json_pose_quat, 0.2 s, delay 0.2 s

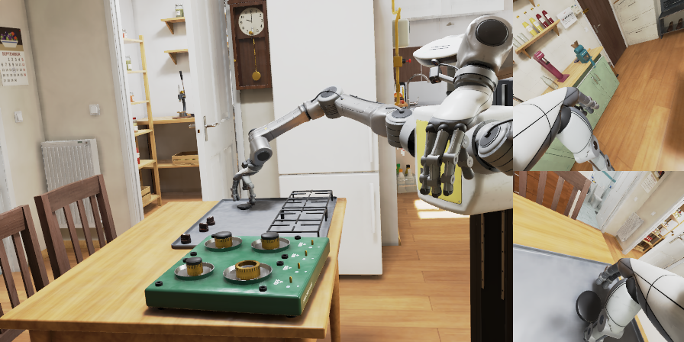R 528 -753 46, -1 0 -100, 48 -88 0, 80, tips 11 2 134, 25 99 136, 7 99 136, -11 43 71. L 472 569 352, 0 0 -100, -85 -53 0, 104, tips 9 10 133, 25 -112 135, 6 -113 135, -11 -113 131. Base. Camera 960 1299 539, -23 -96 -18, -97 25 -8
{"right": {"position": [0.528, -0.753, 0.046], "rotation": [0.000, -0.969, -0.245, 0.003], "gripper": 0.080, "thumb": [0.011, 0.002, 0.134], "index": [0.025, 0.099, 0.136], "middle": [0.007, 0.099, 0.136], "ring": [-0.011, 0.043, 0.071]}, "left": {"position": [0.472, 0.569, 0.352], "rotation": [0.003, 0.874, -0.487, 0.000], "gripper": 0.104, "thumb": [0.009, 0.010, 0.133], "index": [0.025, -0.112, 0.135], "middle": [0.006, -0.113, 0.135], "ring": [-0.011, -0.113, 0.131]}, "base": [0.000, 0.000, 0.000]}

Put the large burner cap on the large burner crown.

{"right": {"position": [0.529, -0.752, 0.033], "gripper": 0.072, "thumb": [0.012, 0.007, 0.134], "index": [0.025, 0.093, 0.136], "middle": [0.007, 0.093, 0.136], "ring": [-0.011, 0.044, 0.071]}}
